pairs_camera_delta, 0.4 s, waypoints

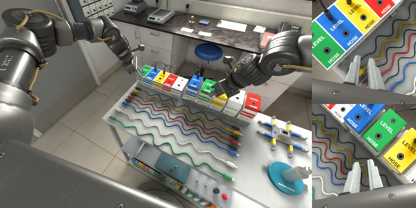R 253 -46 610, -20 26 94, 88 -37 29, 16. L -82 -155 760, 44 53 73, 9 78 -62, 16. Base. Camera 615, 0 -63 -78

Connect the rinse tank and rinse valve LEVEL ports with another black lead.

R: position x=+31 y=+67 z=-34 rotation rx=-18.2 ry=-0.4 rz=-21.6 | L: position x=-28 y=+35 z=-23 rotation rx=+1.1 ry=-7.1 rz=+27.3 | base forward=+0 left=+0 turn_left=+0.0
